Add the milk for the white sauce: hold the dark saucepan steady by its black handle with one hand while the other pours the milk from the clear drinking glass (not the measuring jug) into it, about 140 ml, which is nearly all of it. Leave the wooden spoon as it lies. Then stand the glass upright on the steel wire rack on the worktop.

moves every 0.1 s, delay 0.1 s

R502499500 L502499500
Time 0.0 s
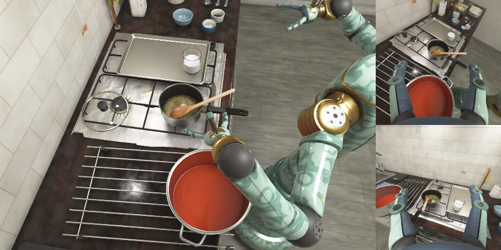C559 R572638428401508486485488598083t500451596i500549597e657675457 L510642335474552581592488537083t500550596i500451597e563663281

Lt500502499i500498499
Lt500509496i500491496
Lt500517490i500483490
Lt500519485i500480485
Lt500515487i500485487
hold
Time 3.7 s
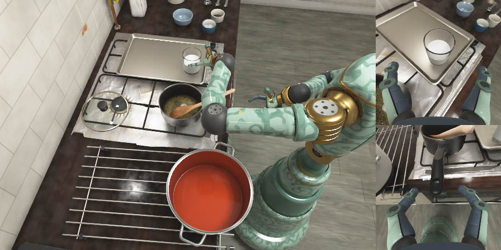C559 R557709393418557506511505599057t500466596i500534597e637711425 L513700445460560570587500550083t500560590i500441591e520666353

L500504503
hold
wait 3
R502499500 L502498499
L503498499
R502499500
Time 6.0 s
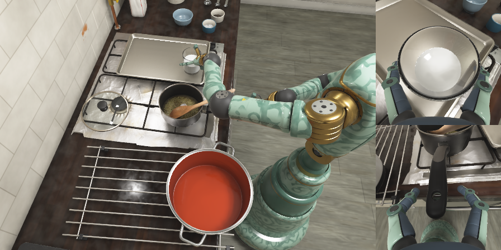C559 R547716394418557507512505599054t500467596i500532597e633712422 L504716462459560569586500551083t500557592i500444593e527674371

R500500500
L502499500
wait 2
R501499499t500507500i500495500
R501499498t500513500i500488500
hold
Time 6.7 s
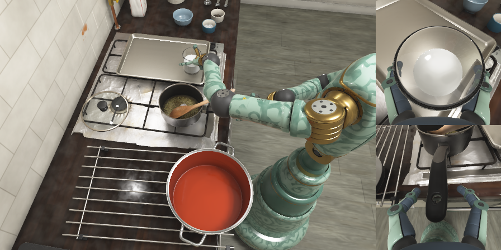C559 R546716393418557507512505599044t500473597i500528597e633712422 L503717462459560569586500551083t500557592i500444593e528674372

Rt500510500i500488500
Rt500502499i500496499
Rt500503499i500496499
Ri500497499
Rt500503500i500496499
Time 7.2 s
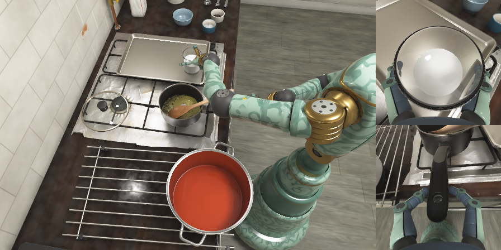C559 R546716393418557507512505599026t500482596i500519596e633712422 L503717462459560569586500551083t500557592i500444593e528674372

hold
Ri500497500
hold
hold
hold
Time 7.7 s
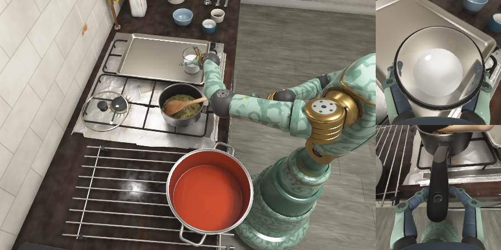C559 R546716393418557507512505599025t500483596i500518597e633712422 L503717462459560569586500551083t500557592i500444593e528674372

Rt500503500i500494499 Lt500495504i500504503
Rt500507498i500488496 Lt500494504i500505503
Rt500509497i500486495 Lt500499500i500506503
Ri500487496 Lt500502498i500507502
Lt500494502i500509503
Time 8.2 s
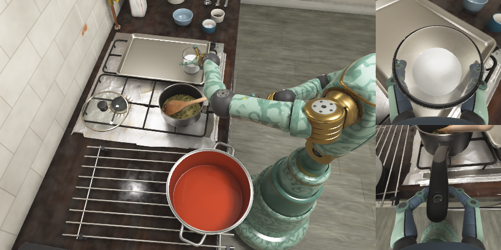C559 R546716393418557507512505599022t500484596i500517596e633712422 L503717462459560569586500551083t500553594i500449596e528674372

Ri500488497 Lt500488505i500514504
Rt500505499i500491498 Lt500486505i500515504
Lt500488503i500515502
R502499500i500492498 Lt500491502i500515502
Lt500491501i500518501
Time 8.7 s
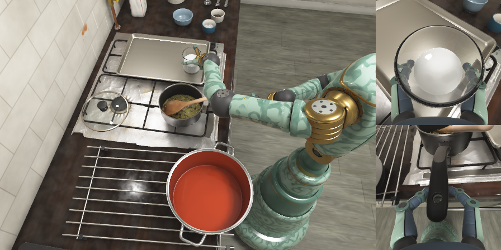C559 R546716393418557507512505599023t500483596i500517597e633712422 L503717462459560569586500551072t500543598i500459599e528674372

Ri500493498 Lt500490501i500520501
Lt500488502i500521501
Rt500505499 Lt500486502i500522500
Lt500484502i500524500
Ri500494498 Lt500483502i500526500
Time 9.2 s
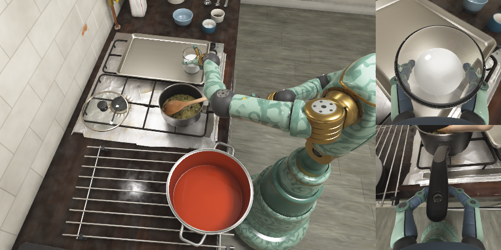C559 R546716393418557507512505599023t500483596i500517597e633712422 L503717462459560569586501551071t500543597i500461599e528674372

Lt500482502i500528499
L502496499t500481502i500530499
L502493499t500480502i500532498
L502488499t500478501i500534497
L502480495t500477501i500536496
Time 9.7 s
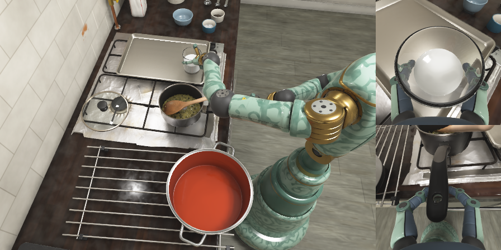C559 R546716393418557507512505599023t500484597i500517596e633712422 L503715462459560569586500551070t500542598i500461599e528673372

L502470489t500476501i500538495
L501466481501498498500t500475501i500540495
L501468474504495495500t500473500i500542493e488484475
L501473470506492492500t500472500i500544492
L501480469508490490500t500471500i500545491
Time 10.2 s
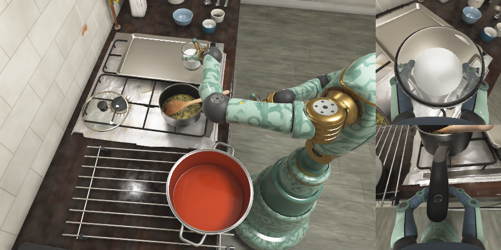C559 R546716393418557507512505599023t500484596i500517597e633711422 L503700451459560569582491557069t500542598i500461599e521665359

L501485469509489489500t500470499i500547490
L501489468508488488500t500469499i500549489
L501492468508488488500t500467498i500550487
L501495468509489489500
L501497469508490490500
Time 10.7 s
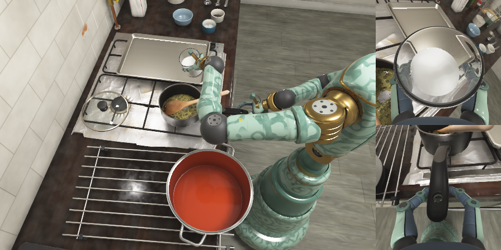C559 R546716393418557507512505599023t500484596i500517597e633711422 L502695436457558569565467568069t500541598i500461598e520665345

L502498471507492491500
L502499477505494494500
L501500484502496497500
L501499490
hold
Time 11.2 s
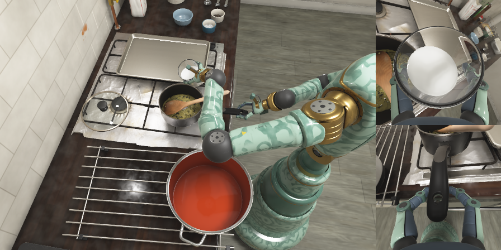C559 R546716393418557507512505599023t500484597i500517597e633711422 L502695423455557569552454572069t500541598i500461598e521664330

hold
hold
hold
Rt500505498i500492498
hold
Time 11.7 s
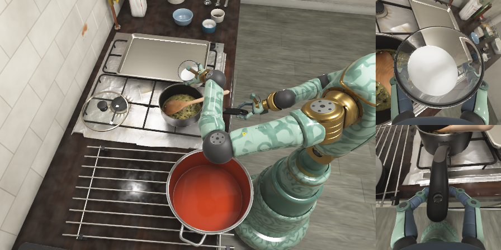C559 R546716393418557507512505599023t500484596i500517597e633711422 L502695423455557569552454572069t500541598i500461598e521664330

L501498498501499498500
Rt500506498i500491498 L500497496503498497500
Rt500507498i500490498 L498497494505496495500
Rt500505499i500493499 L497497492507494492500
L496497492508492490500
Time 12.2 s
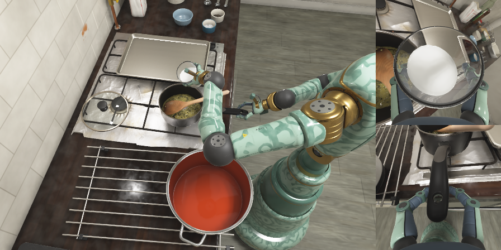C559 R546716393418557507512505599022t500484596i500517597e633711422 L501695421456556570545447572069t500541598i500461598e521664328

L496499493508491489500
Rt500504498i500494498 L498500495507492490500
L499500496507494491500
L500500498506495493500
L501501499505495494500
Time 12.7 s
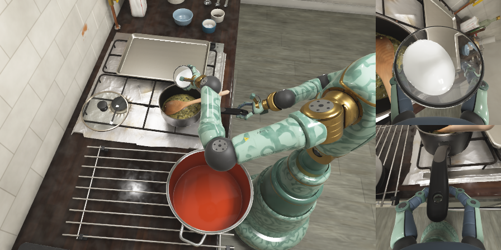C559 R546716393418557507512505599023t500484596i500517597e633711422 L498695418456555571524431568069t500541598i500461598e522664325

Rt500505499i500493499 L501500500505495494500
Rt500506499i500491498 L501499499505495494500
Rt500506498 L501500499504496494500
L500500499504496494500
Rt500505498i500493498 L500500500505496495500t500465496i500551484
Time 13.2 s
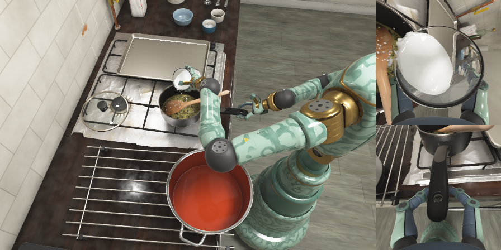C559 R546716393418557507512505599022t500484596i500517597e633711422 L498697418456554572509423563069t500541598i500461598e522665325

Rt500504499 L501500500505496495500t500464494
L501500499504495494500
L501499499504495494500
Ri500494499 L501500499505496494500t500465493i500552483
L500500498505496493500
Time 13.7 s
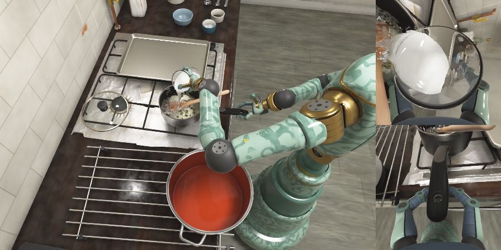C559 R546716393418557507512505599023t500484596i500517597e633711422 L497697418456553573495418557068t500539597i500459597e522666324

L500500498505495493500
L500500499505495494500
L500501499505495494500
L500500499505495493500t500465492i500553482e499498502
L500500498505495493500
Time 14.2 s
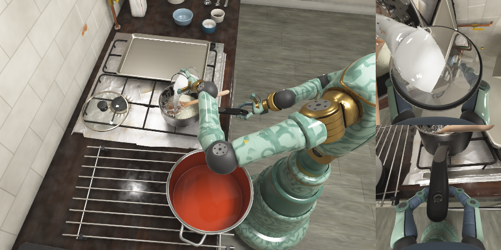C559 R546716393418557507512505599023t500484596i500517597e633712422 L496699417456552573478415547068t500537597i500459596e523666324

L500500498505496493500
L501500498505496493500
L500499498506495493500
L500498498506494492500
L500497498506494491500
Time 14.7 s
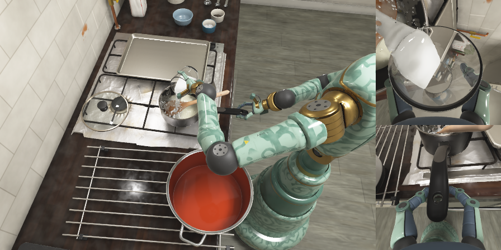C559 R546716393418557507512505599023t500484596i500517597e633712422 L495699417456551574462415535067t500537596i500459596e523666323

L500497498506494491500
L499496497507494492500
L500496497506495493500
L501497498503497495500
L501498499502499498500
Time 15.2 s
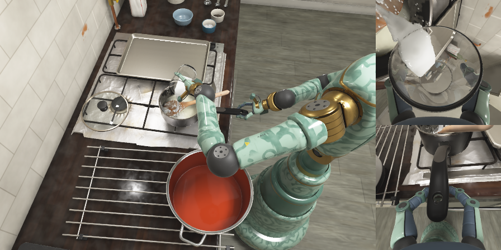C559 R546716393418557507512505599023t500484596i500517597e633712422 L494698416456550575447419523067t500537596i500459596e523666322

hold
L502498500500500500500
L502498500
hold
hold
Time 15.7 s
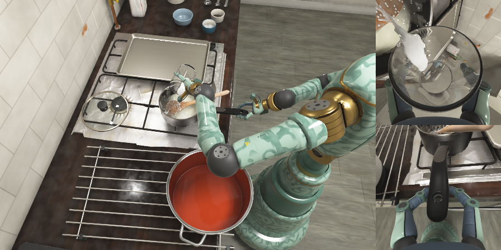C559 R546716393418557507512505599023t500484596i500517597e633712422 L494698416456549575446419522067t500537596i500459596e523666322

hold
hold
L502499500500500501500
L503499500499501502500
L504500501496504505500
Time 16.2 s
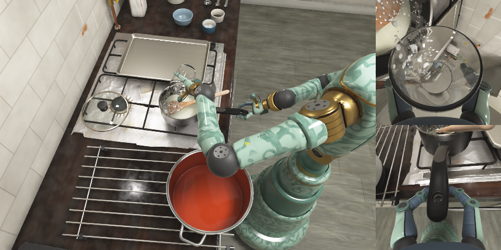C559 R546716393418557507512505599023t500484596i500517597e633712422 L494698416456549575448418523067t500537596i500459596e523667322

L504501501494506509500
L504501502493507511500
L505500502492508512500
L505498502491508512500
L505496502491508512500
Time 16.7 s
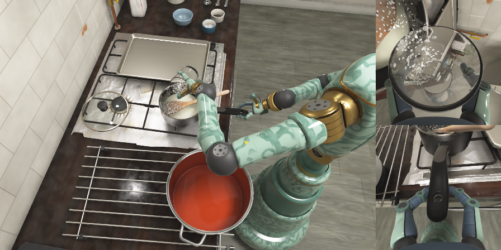C559 R546716393418557507512505599023t500484596i500517597e633712422 L495699417456551574469414541067t500537596i500459596e523667323

L505495502492508512500
L505495501493508511500
L505496500494507509500
L503496500496504506500
L502497500498502503500
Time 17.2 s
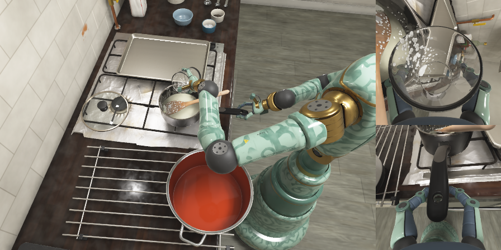C559 R546716393418557507512505599023t500484596i500517597e633712422 L497698418456552573490416554067t500537596i500459596e523666324

hold
hold
hold
hold
Rt500503499i500495498 L502498500499501501500
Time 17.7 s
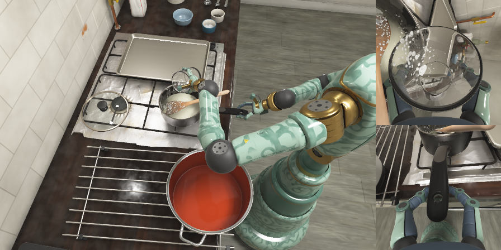C559 R546716393418557507512505599023t500484596i500517597e633712422 L497698418456553573492417555067t500537596i500459596e522666324

Rt500501500i500499500 L503498500498502503500
Rt500499500i500501500 L504497500497503505500
Rt500497500i500503500 L504495501495505507500
R502498500t500494500i500505500 L504494501493507510500
R503496500t500485500i500515499 L504495501491508511500
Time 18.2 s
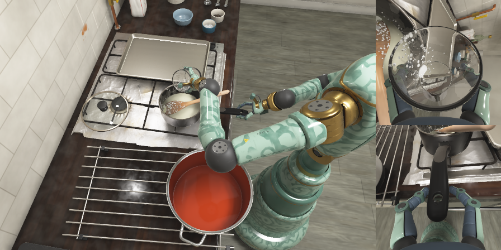C559 R546716393418557507512505599027t500481596i500519597e633712422 L497696418456553572504421561067t500537596i500459596e522665325

R505493499i500513500e499497505 L504495500491509512500
R508489499500499501500 L503495498491509512500
R512483500500496501500 L500494494491509512500
R515478500500492501500i500501500 L497493491491509512500
R519478500500491502500 L494494487491509512500
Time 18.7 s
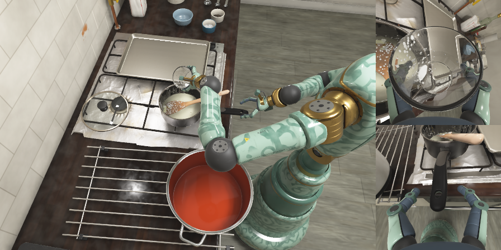C559 R551709393417556501505505600055t500467596i500533597e634710426 L497694416455556570535439571067t500537596i500459596e522663324

R521482500501491502500 L490495482492509512500
R517489501501493501500 L483495477493507510500
R512496502 L475495474493503507500
L469495473493496504500
R503499500 L467495473493489503500
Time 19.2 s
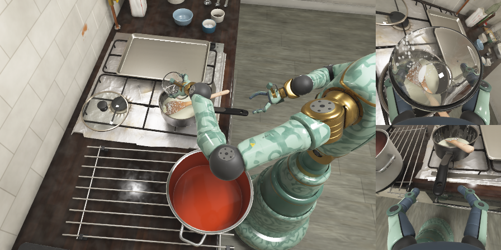C559 R558704393416554494496504600055t500467596i500533597e639708431 L487692405453558567549455574067t500537596i500459596e524659317

L468496472492485503500
L469497472491485503500
L470498471491485503500
L472499470492484504500
L473500470492484504500
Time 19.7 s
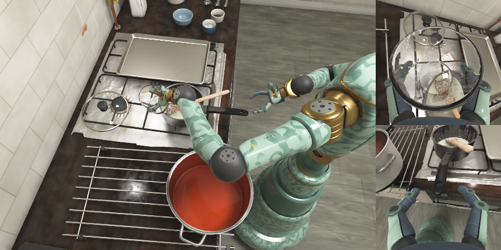C559 R558704394416554494496505600055t500467596i500533597e639708431 L466692388432563538526472592067t500537596i500459596e525658315

L473502470492485503500
L474504469492485503500
L475505469491484503500e496500508
L475507469491484503500
L476509469492485504500
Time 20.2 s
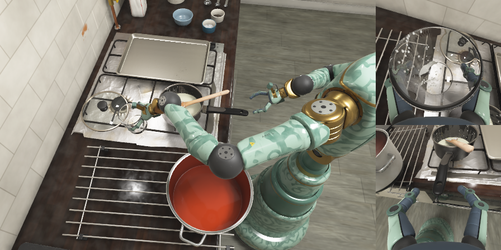C559 R558704393416554494496505600055t500467596i500533597e639708431 L450695370422562506498488599067t500538596i500459596e523659319

L477516467493487503500
L478520467494489502500
L481526470496493501500
L486530476
L493526485
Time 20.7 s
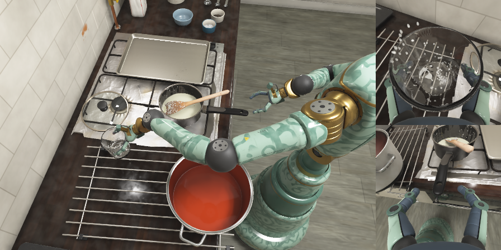C559 R558704393416554494496505600055t500467596i500533597e639708431 L438709354421560487482497598067t500538596i500459596e522664325

L498518492
L501510497
L502505499
hold
hold
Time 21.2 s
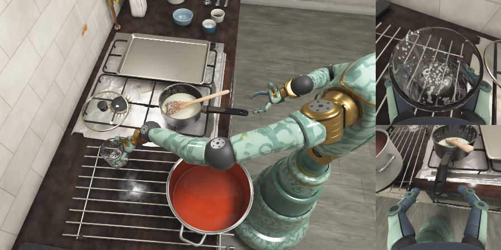C559 R558704394416554494496505600055t500467596i500533597e639708431 L437715352421560487482497598067t500538596i500459596e522666327

hold
L502498500500500501500
hold
hold
L503500500
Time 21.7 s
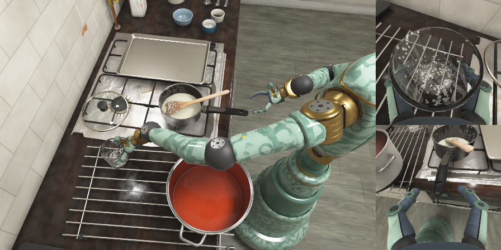C559 R558704393416554494496505600055t500467596i500533597e639708431 L436715352420559487482497598067t500538596i500459596e522667327

L503503500
L502506500
L502508499
L503507499
L503506500
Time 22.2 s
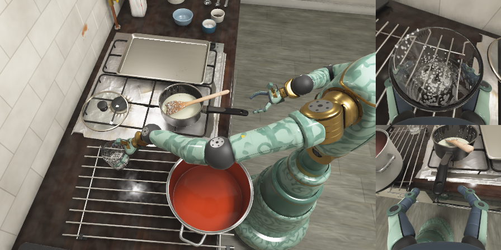C559 R558704394416554494496505600055t500467596i500533597e639708431 L437720352420559487482497598067t500538596i500459596e522669328

L502505500
L502503500
L502502500
hold
hold
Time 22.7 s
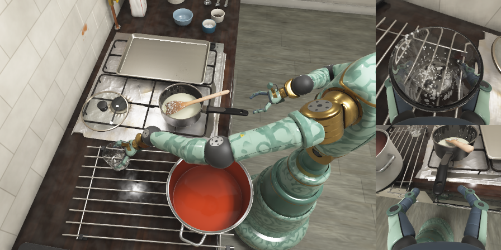C559 R558704393416554494496505600055t500467596i500533597e639708431 L437722352420559487482497598067t500538596i500459596e522670330

hold
L502499499t500468495i500547489
Lt500486500i500522500
L502499500t500501500i500499500
Lt500503500i500498500
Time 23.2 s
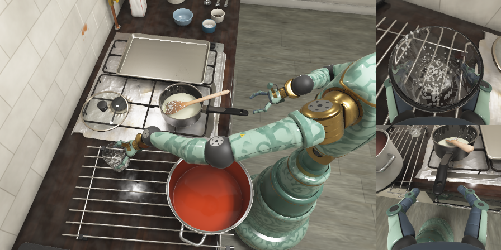C559 R558704393416554494496505600055t500467596i500533597e639708431 L437722352420559487482497598070t500539596i500458596e522670330

Lt500504500i500496500
Lt500512499i500488498
Lt500521492i500479491
Lt500515494i500480489
Li500488492
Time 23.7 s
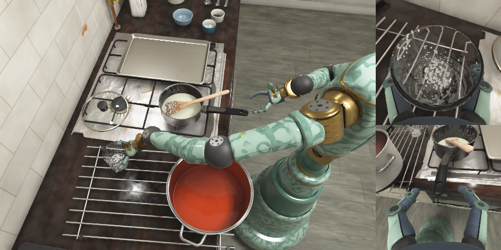C559 R558704393416554494496505600055t500467596i500533597e639708431 L437722352420559487482497598083t500557592i500441591e522670330

Li500501500
Li500505503
Li500506503
Li500503502
hold
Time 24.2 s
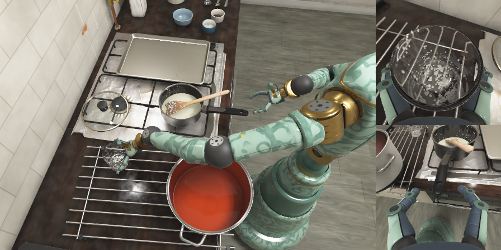C559 R558704393416554494496505600055t500467596i500533597e639708431 L437722352420559487482497598083t500560590i500440590e522670330

hold
hold
hold
L503498500
L504497500
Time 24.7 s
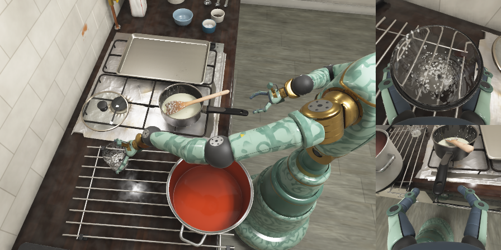C559 R558704393416554494496505600055t500467596i500533597e639708431 L437722352420559488482497598083t500560590i500440590e522670330

L506495500
L509493501
L512490501
L515487502
L520480503
